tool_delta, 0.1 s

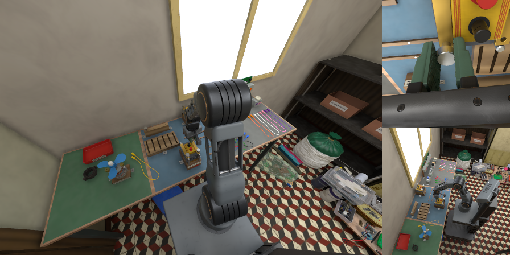R 6 610 456, 0 100 0, -88 0 -48, 20. Base. Camera 763, 0 75 67, 100 0 0

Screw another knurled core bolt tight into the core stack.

R500500500500500500509 B500500500
